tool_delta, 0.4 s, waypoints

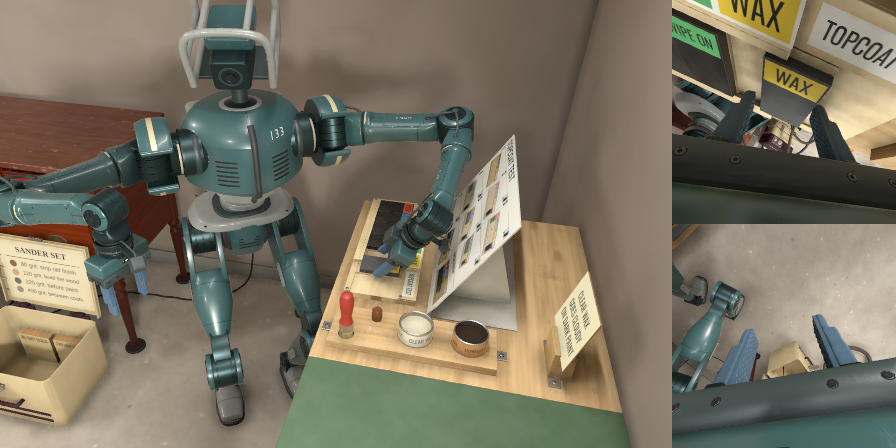R -405 732 815, -1 100 0, -52 0 -86, 60. L 114 803 1030, -47 81 34, -22 27 -94, 60. Base. Camera 845, 0 56 83, 100 -1 0

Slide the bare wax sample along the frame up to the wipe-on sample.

R500500500 L504465509501500499499 B500500500
